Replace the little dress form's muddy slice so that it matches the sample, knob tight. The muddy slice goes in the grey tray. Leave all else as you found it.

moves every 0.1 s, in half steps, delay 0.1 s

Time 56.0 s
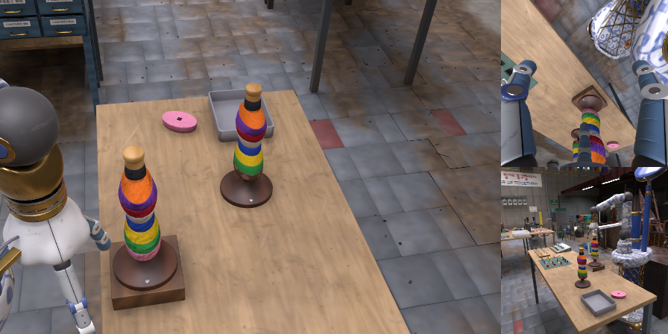C542 R453645353501600500444500583142t500418647i571541647m429541647e377557367

hold
R513494505500524500500t500506500i495497500m505497500
R534488512499562502500t500512500i490494500m510494500
R549484517499592502500t500511500i490494500m510494500
R555482519499604502500t500509499i491495499m509495499
R556478521498608499500t500506500i491495500m509495500
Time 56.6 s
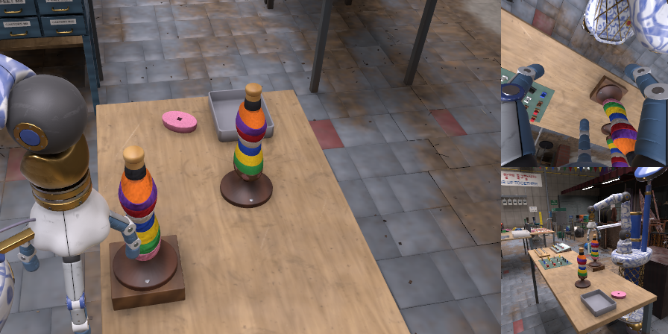C542 R460643356500600500488500599124t500430647i561535647m439535647e382557367

R556478521498608499500t500505500i490495500m510495500
R556480521501608498500t500506500i490494500m510494500
R556480521501608498500t500507500i490494500m510494500
R555480523498610499500t500508500i490494500m510494500
R552480526498608499500t500508500i490494500m510494500
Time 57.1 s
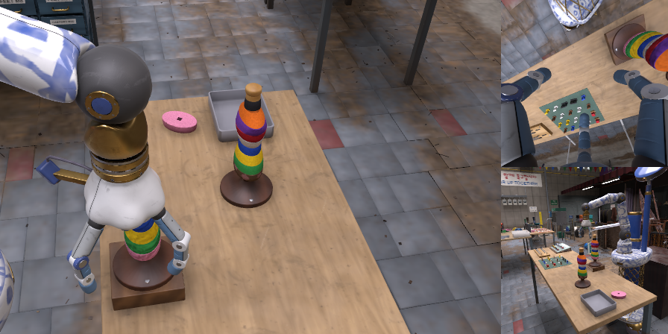C542 R475637361499600500576501565095t500440647i546527647m454527647e394558367

R548480529501608498500t500508500i490494500m510494500
R546480530501608498500t500508500i490494500m510494500
R544480534500610500500t500509500i490494500m510494500
R544480536498610499500t500510500i495497500m505497500
R542480539498608499500t500512500i495497500m505497500
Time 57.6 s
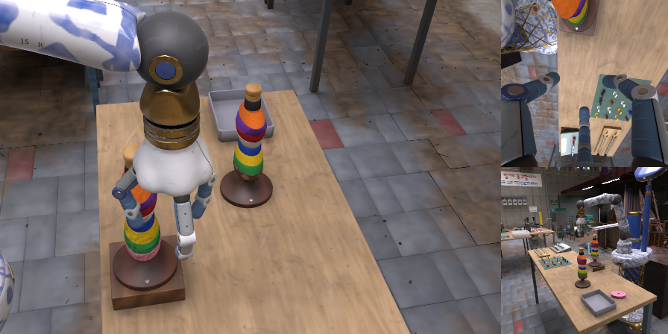C542 R488631371499600500593501463062t500454647i531518647m469518647e408561370

R539480542499608497500t500512500
R535480545499608497500t500506499i491495498m510495498
R532478548498610499500t500520493i474485487m527485487
R531478550500610500500t500503499i497498499m503499499
R533480551501608498500t500499501i508505502m492505502
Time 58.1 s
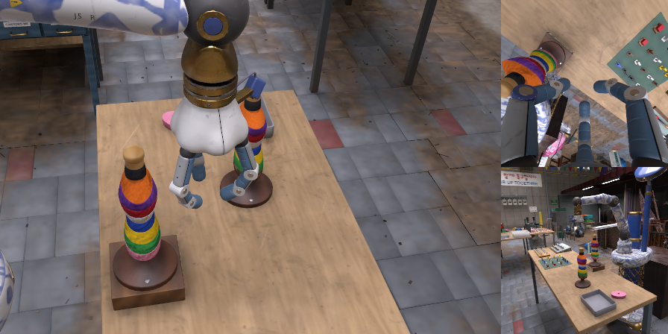C542 R498626383499600500521500402021t500474643i514508641m487508641e417566376

R531480550499608497500i515509506
R530480552498608499500t500497502
R531480550500606500500
R530482547500602500500
R520488535500574500500
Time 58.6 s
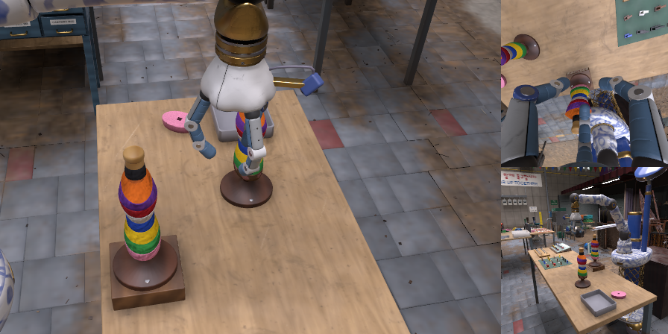C542 R505621395500600500439500421049t500467647i528516646m472516646e425571383

R508494516500536500500
R501498503
hold
hold
B502503500
B509510500
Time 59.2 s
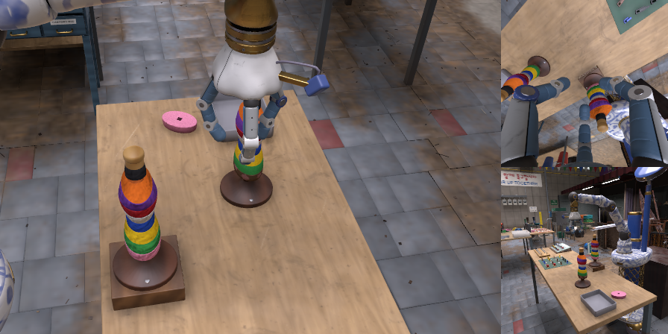C542 R507620398500600500421500438049t500467647i528516646m472517646e428574386

B517520500
B526530500
B532538500
B538544500
B540547499
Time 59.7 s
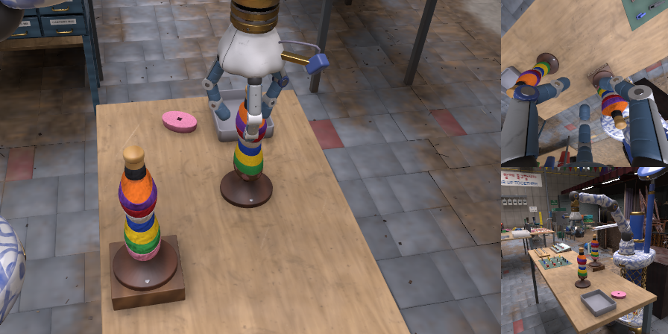C542 R508620413500600501421500438049t500467647i528516646m472517646e430574402

B541548499
B540547500
B537543500
B532537500
B525529500
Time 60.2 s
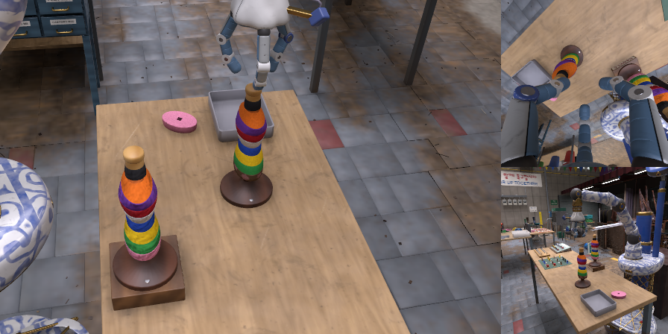C542 R512620445500600500421500438049t500467647i528516646m472517646e434574433

B517520500
B508510500
hold
hold
hold
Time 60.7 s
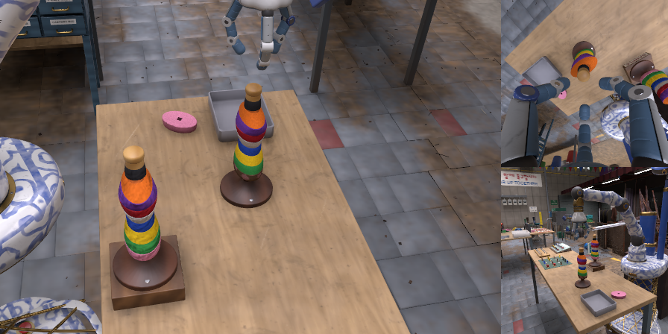C542 R513620457500600500421500438049t500467647i528516646m472517646e435574445

hold
hold
hold
R499514502
R498530504
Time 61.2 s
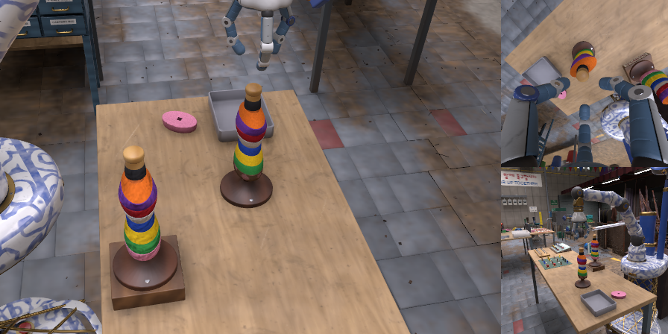C542 R513620457500600500421500438049t500467647i528516646m472517646e435574445

R500546506
R500554506
R500554506
R498548504t500503500i498499500m501499501
R499540502t500509500i493496500m506496501
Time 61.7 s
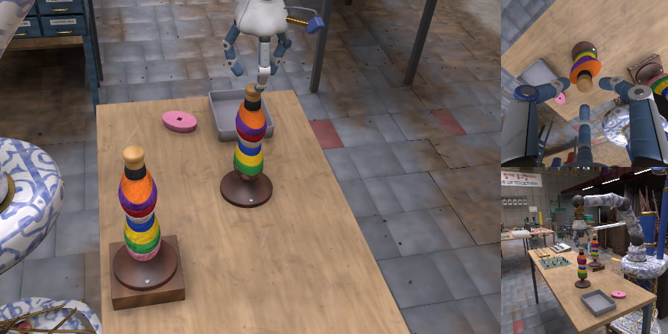C542 R513632458500600500421500438049t500467647i528516646m472517646e433573446

R500532500t500513500i490494500m510494500
R500518500t500513500i490494500m511493500
Rt500511500i490494500m511493500
Rt500506500i496497500m500500499
Rt500505497i495497497m507496496
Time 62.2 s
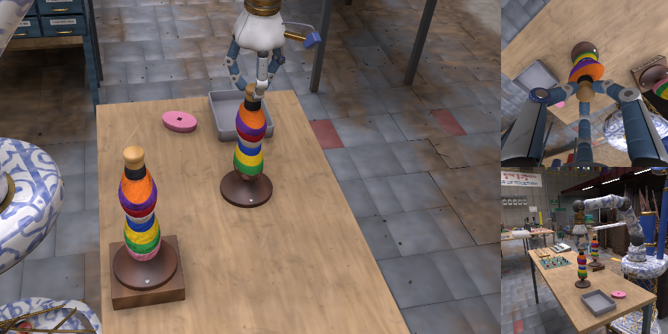C542 R513638458500600500421500438025t500482648i518510648m481511648e433573447

Rt500513492i484491490m519489489
Rt500517490i479488486m524486486
R499500497500492500500i480489488m523487487
R501498498500450500500t500516492
R500498500500404500500
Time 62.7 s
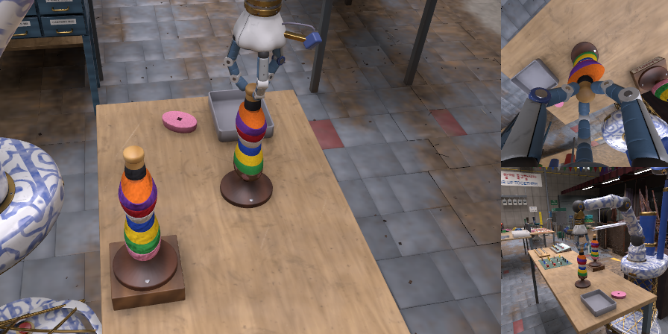C542 R513638458500600500425500434022t500483646i516510646m481510646e433573447

R499498497502380501500t500518490i478487486m526487485
R499498497502376501500t500520489i476486484m529486482
R502498496503376499500t500522487i474485482m531485480
R502498496503376499500
R502498496501376498500m532486480
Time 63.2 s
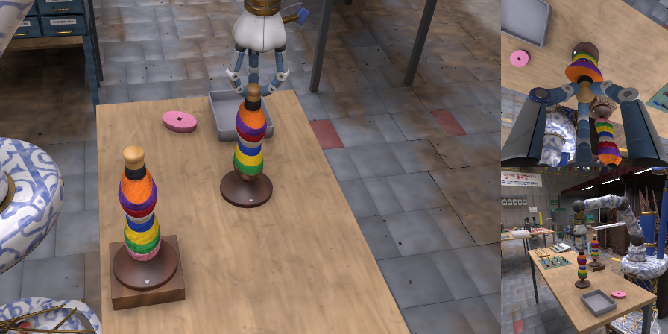C542 R513638459499600501522501402021t500483646i516509646m480509646e434573443

R502498494501376498500
R504498495503376499500
R506498496502376501500
R506498496500374500500
R506498496501374498500i474487483m531488481
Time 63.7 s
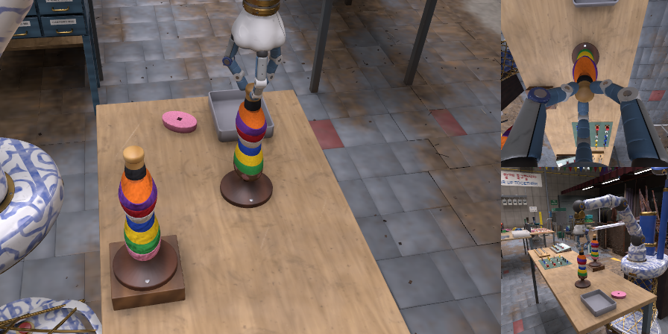C542 R512638459499600500597501477021t500482646i516508645m481508646e434573439

R506498496503376499500
R507498499503376499500
R507498499503376499500
R506498500503376499500t500524487i471489482m528487482
R506498500502376501500e512506477
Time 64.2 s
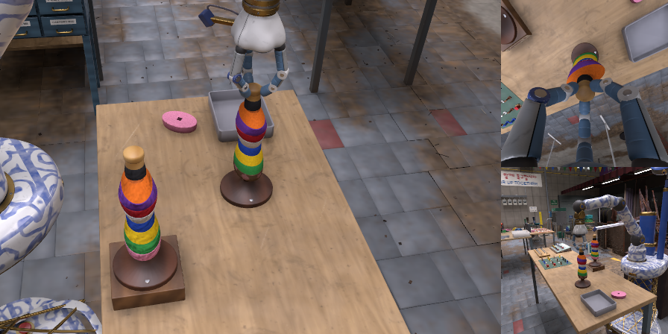C542 R512638458500600500563500578021t500482646i518506646m484510646e435572434

R506498500500374500500
R506498502503374499500i470490481m527485482
R506498502503376499500
R504498502503376499500
R503498503503376499500
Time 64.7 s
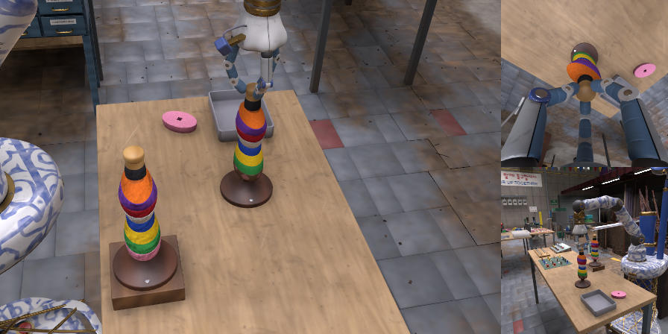C542 R513638458499600500458500591021t500484646i519508646m484511646e437574429

R503498503503376499500i468489480m526483482
R501498503501384498500t500517491i476490486m521486487
R501498503500428500500t500506498i491496497m508495497
R501498503500484500500t500499500i501499500m501500500
R501500503500548500500t500498500i502500500m500501500
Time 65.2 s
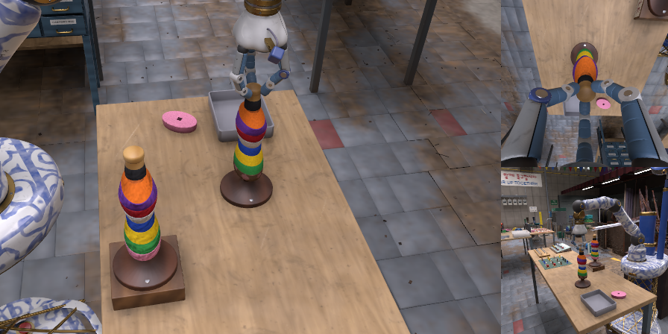C542 R513638458499600500403499526023t500483646i519509647m482511647e439575425

R500500500500596500500i501500499m499501499
R500500500500620500500t500498499i501501499m498501499
R500500500498624499500t500493500i503503500m495502500
R499500502498622499500t500490500i504506500m495502500
R500500500497622501500t500493500i504506500m496501500
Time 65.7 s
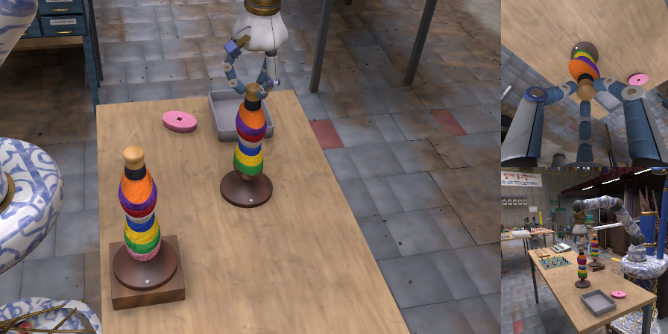C542 R513638458500600500460500592032t500477646i523510647m479513646e437574429

R498500499499624502500t500497500i501503500
R498500499500624500500i499500500
R498500499498624499500m499500500
R500500500498624499500
R502500501498622499500e498502510
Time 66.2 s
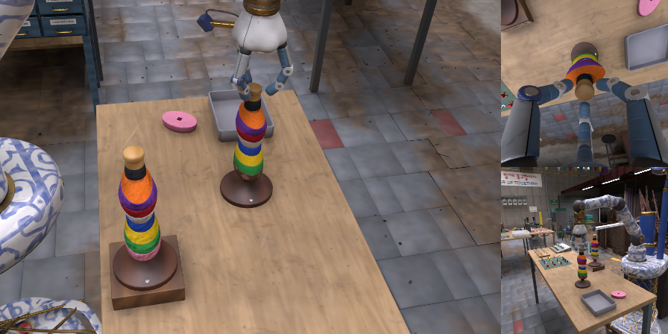C542 R513638458500600500573500568039t500472646i524514647m476514646e435572435

R500500500500622500500
R499500497500624500500
R498500499499624502500
R500500500497624501500
R500500500498622499500
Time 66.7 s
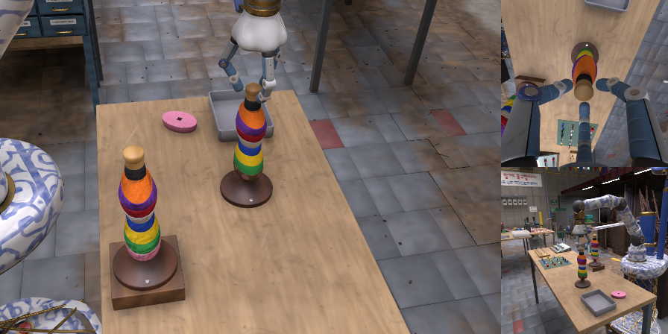C542 R513638458499600501597501475039t500472646i524514647m476514646e434573437

R499500502498622499500
R497500501500624500500
R500500500500624500500
R501500498498622499500
R500500500497622501500
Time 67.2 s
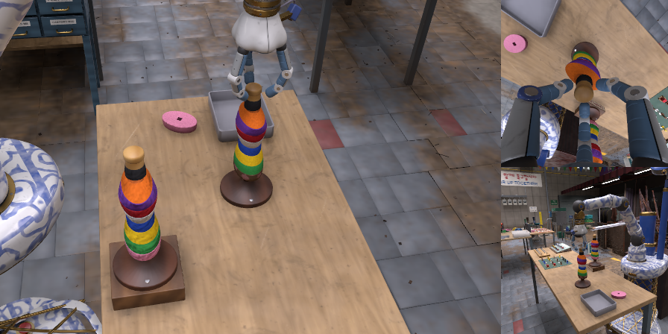C542 R513638458500600501520501402039t500472646i524514647m476514646e433573442

R500500500497624501500t500502500i498499500m502499500
R500500500498624499500t500507500i493496500m507496500
R498500499498616499500t500511500i490494500m510494500
R498500499500574500500t500511500i490494500m510494500
R500500500500528500500t500501499i497498498m503498498
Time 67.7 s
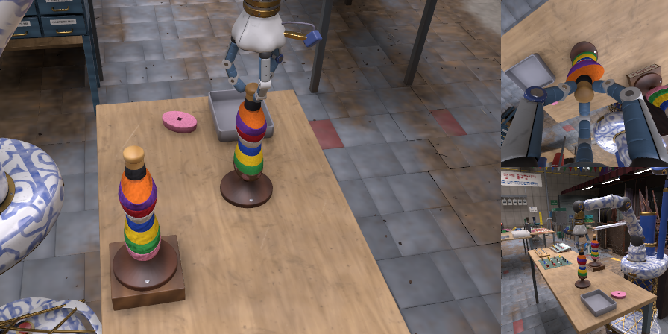C542 R513638458500600501422500437025t500480647i518510648m482511648e432573447

Rt500509494i486493491m513491491
Rt500517489i476487483m523485483
R500498500500490500500t500514492i481490488m519488488
R500498500500450500500t500511495i484492491m516489491
R500498500500406500500t500510496i486492492m515490492
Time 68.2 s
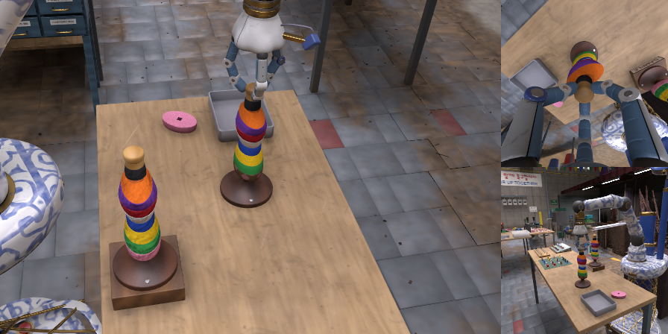C542 R513639458499600500425500434023t500480645i516509645m482510646e432573447

R500498500503382499500t500511495i485492492
R500498500503376499500t500513494i484491491m518490490
R500498500502374501500t500514493i482490489m520489488
R500498500500376500500t500515493
R500498500502376501500
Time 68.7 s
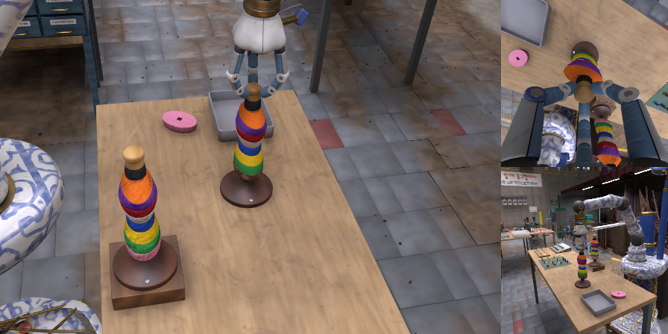C542 R513639458500600500533500405023t500480645i516509645m482510646e433573442

R500498500502376501500
R500498500502376501500
R499498497503376499500e504496476
R499498497503376499500
R501498498502376501500
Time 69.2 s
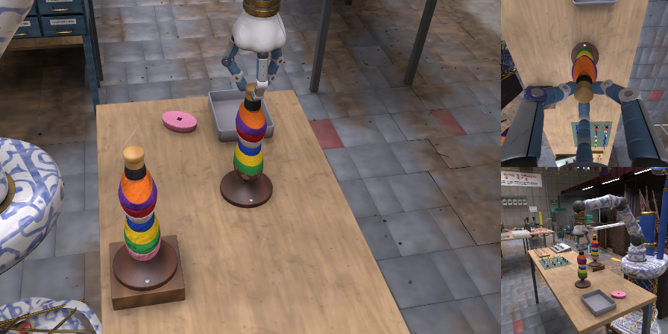C542 R513639458500600500597500477023t500480645i516509645m482510645e434572439

R501498498500376500500
R501498498502376501500
R501496498502376501500i483490490m518490489
R502498496502376501500
R502498496503376499500
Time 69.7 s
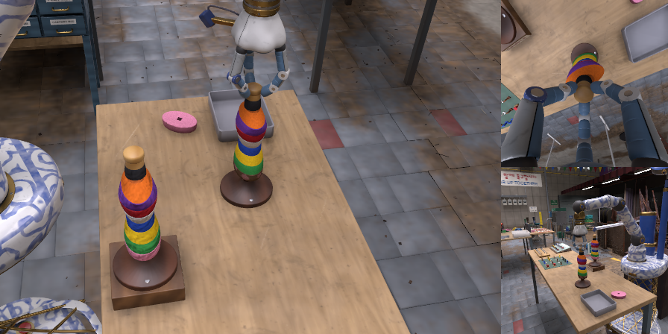C542 R512638458499600500563500578023t500480645i517509645m483510645e435573434

R503498499503376499500
R503498499500376500500
R503498499500376500500
R503498499502376501500
R503496499503376499500t500514493i481490489m517488490
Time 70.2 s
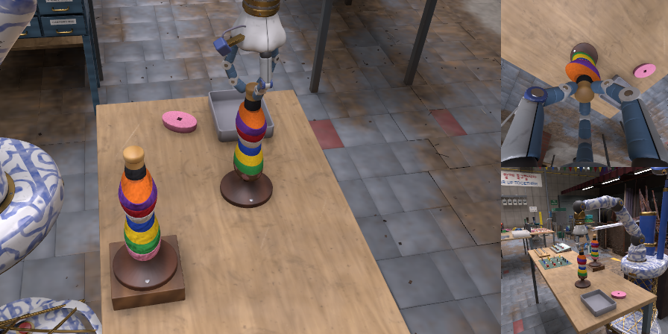C542 R512638458499600500457500590023t500480645i517509646m483511645e437573430

R503496499503376499500e508506475
R503498499503384499500t500510496i486492493m513490493
R503498499500428500500t500503499i495497498m505497498
R502498501500486500500t500499500i501499500m501500499
R502498501500550500500t500498500i502500500m500501499
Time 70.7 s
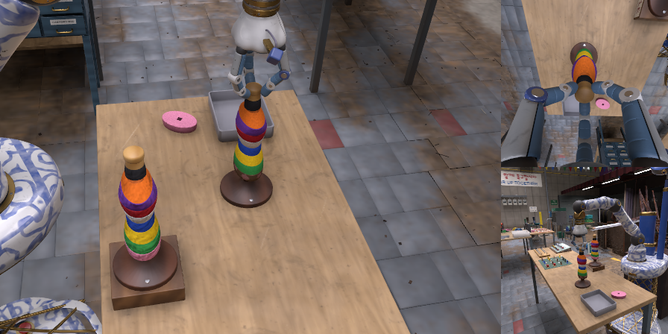C542 R512638458500600500403500525025t500480645i517510646m482511646e438575425

R502500501500596500500t500498500i502500500m499501500
R499500502498618499500t500497500i501501500m499500500
R500500500498624499500t500497500i502502500m497501500
R500500500498624499500i502502499
R500500500499624502500
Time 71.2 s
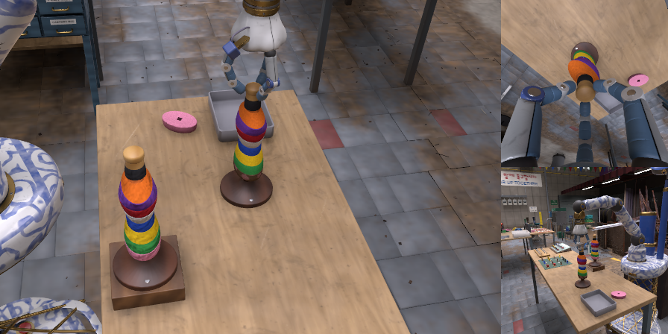C542 R513638458500600500460500592031t500477645i521512646m480513646e437573429

R500500500499624502500t500499500
R500498500500624500500t500498501i502501501m498500501
R498498499498622499500t500497501
R498500499498622499500t500497501i502501501
R500502500497624501500m499501500
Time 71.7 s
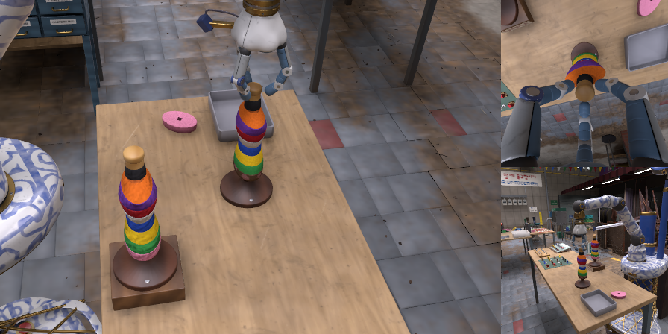C542 R513638458500600500565500576037t500474646i523513646m477513646e435573433

R500500500500624500500
R500500500500622500500
R500498500498622499500m499500500
R502500501497624501500
R500500500498624499500e498500510
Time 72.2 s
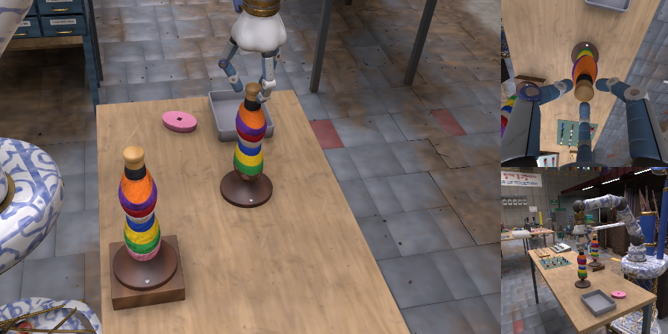C542 R513638458500600500597500475039t500473647i524513647m476514646e434572438

R498500499498622499500
R498500499500622500500
R499500502500624500500
R500500500498624499500
R500498500498624499500
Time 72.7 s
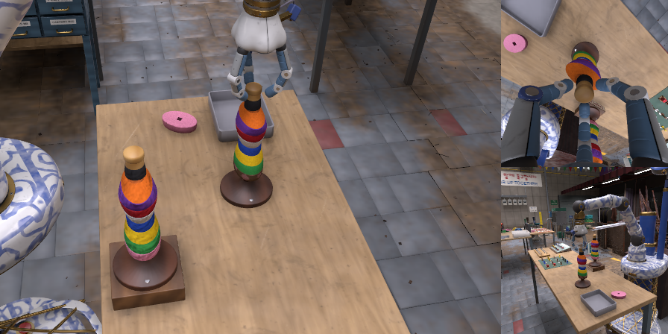C542 R513638458500600501520501402039t500473647i524513647m476514646e433572442

R500500500498622499500t500503500i498499500m502499500
R500500500497622501500t500508500i493496500m507496500
R500500500499616502500t500512500i490494500m510494500
R500498500500574500500t500510500i490495500m510494500
R500498500500528500500t500504498i495498497m505497497
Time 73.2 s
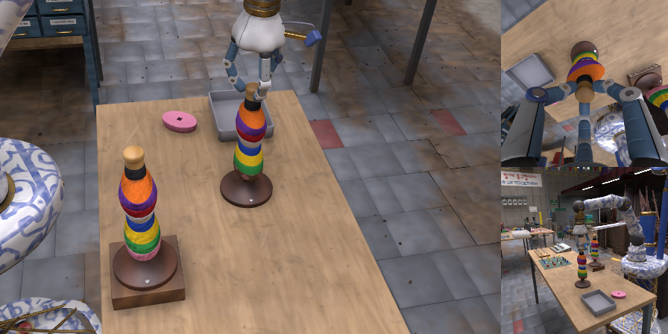C542 R513638458499600501425500434026t500480647i519510647m481511647e433573447

Rt500509494i487494492m512492492
Rt500514491i482491488m517489488
R498498499498492499500t500510494i486493492m513491492
R498498499501450498500t500510496i486494493m513491493
R500498500503404499500t500510496
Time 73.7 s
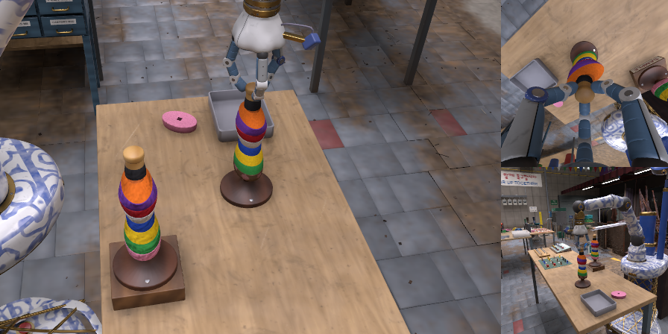C542 R513639458500600500425500434024t500480646i517509646m482510646e432573447

R500498500502380501500t500511495i486493493m514491492
R500498500500376500500t500513494i484492492m517491491
R500498500501376498500t500515493i482490490m519490489
R498498499503376499500i482490489m520489488
R499498497502376501500
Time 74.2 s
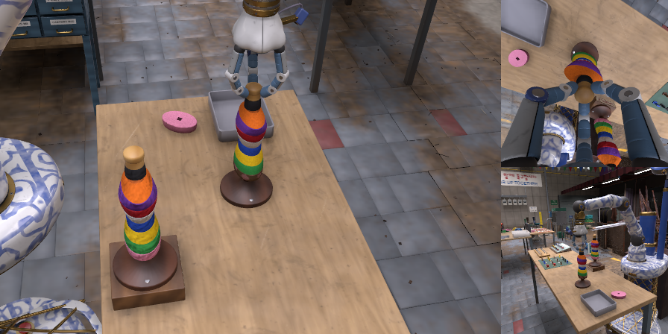C542 R513638458500600500522500402023t500481646i517509646m482510646e433573443

R501498498502376501500m520489489
R501498498502376501500
R501498498502376501500
R501498498500376500500
R501498498501376498500
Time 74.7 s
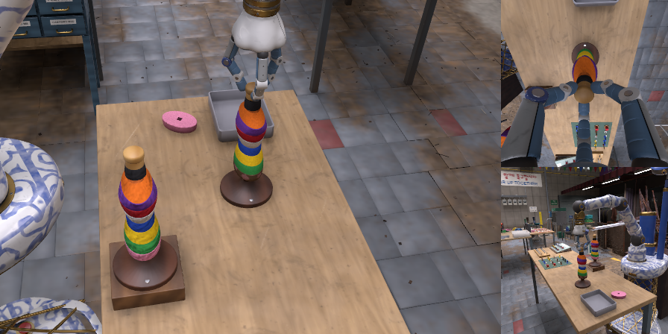C542 R512638458499600500597501478023t500480646i517509645m482509646e434572439

R501498498503376499500
R501498498502376501500e508502475
R503498499502376501500
R503498499502376501500
R503498499502376501500
